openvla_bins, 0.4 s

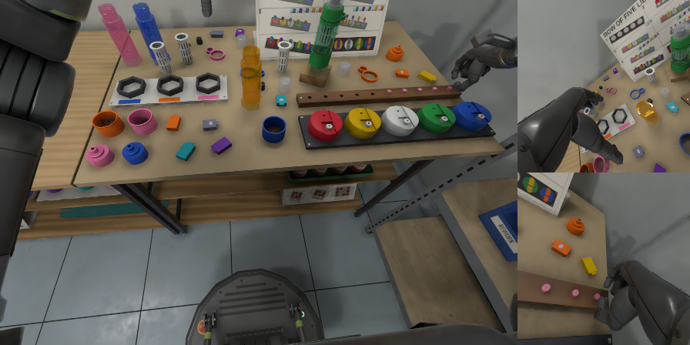R 570 -259 620, 1 45 89, 24 -87 44, 9, tips 17 30 106, 18 64 108, 6 43 74, -10 40 66, -21 39 60. L -86 -302 352, -2 50 86, 10 86 -50, 96, tips 15 12 123, 21 -106 124, 4 -106 125, -13 -107 122, -28 -104 102. Base. Camera 1232, 2 -50 -86

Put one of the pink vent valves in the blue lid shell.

128 136 140 128 126 129 23 128 128 128 128 128 128 128 128 128 128 128 128 128 128 128 128 128 128 128 128 128 255 128 128 128 128 128 128 128 128 128 128 128 128 128 128 128 128 128 128
